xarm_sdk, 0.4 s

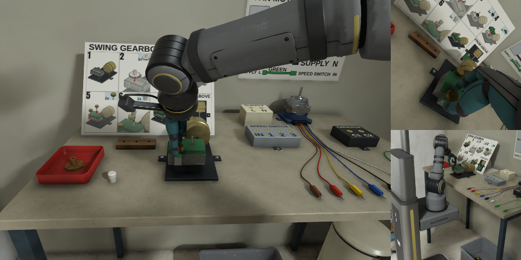R 393 320 938, -1 -1 -100, 98 -18 0, 14, tips 14 21 104, 12 58 106, 6 37 53. Base. Camera -33 319 1179, 90 -8 -42, -7 -100 4
arm.set_servo_cartesian([393.5, 320.1, 938.1, -179.7, 0.4, 79.9])
arm.set_gripper_position(151)
arm.move_thumb(13.8, 20.9, 104.3)
arm.move_index(12.3, 58.1, 106.0)
arm.move_middle(5.7, 37.5, 52.7)
base.move(0.0, 0.0, 0.0)

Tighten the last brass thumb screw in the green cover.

arm.set_servo_cartesian([392.9, 319.6, 938.8, -179.5, -0.1, 130.2])
arm.set_gripper_position(187)
arm.move_thumb(13.8, 18.9, 104.3)
arm.move_index(13.2, 60.5, 105.0)
